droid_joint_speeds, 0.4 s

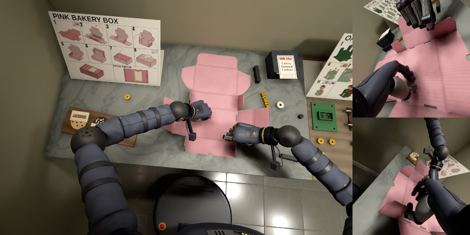R joints 27 43 -51 109 78 -55 -43, 407 -71 73, 2 18 -98, 11 98 18, 11, tips 18 29 106, 18 66 107, 6 44 74, -10 40 66, -21 39 60. L joints 61 36 -96 91 68 -31 -4, 501 61 15, 0 -1 -100, -45 89 -1, 12, tips 16 -36 122, 23 -61 123, 6 -65 124, -10 -41 59, -21 -40 54. Torso joints 844. Base. Camera 245 155 947, 26 1 -97, 10 -100 1

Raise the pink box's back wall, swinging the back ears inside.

[0.47, -0.28, 0.05, -0.64, 0.19, -0.31, -0.23, 0.88, 0.000, 0.000, 0.000, 0.000, 0.000, 0.000, 0.000, 0.000, 0.000, 0.000, 0.000, 0.000, 0.000, 0.000, 0.000, -0.09, 0.08, 0.19, 0.46, -0.75, -0.33, 0.94, 0.70, 0.000, 0.014, 0.001, 0.000, -0.005, -0.001, 0.000, -0.003, 0.002, -0.001, 0.003, 0.016, -0.002, -0.002, 0.010, 0.001, 0.000, 0.000, 0.000]
